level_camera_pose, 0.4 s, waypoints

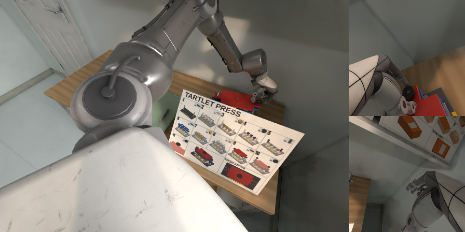R 459 111 166, 0 100 0, 84 0 54, 104, tips 9 -10 133, 25 112 135, 7 113 135, -11 113 131. L 427 536 497, -1 100 -1, -99 -1 17, 22, tips 14 -24 134, 16 -77 135, 7 -47 79, -11 -44 71. Base. Head 58 53. Camera 654, 0 80 60, 100 0 0
R615528291500600500584500554104t500500500i500500500m500500500r500500500 L607634374499600499401499517022t500500500i500500500m500500500r500500500 B500500500 E500500

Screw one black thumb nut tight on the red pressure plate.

L607634374501600500426501433022i500499500m500500501r500500499
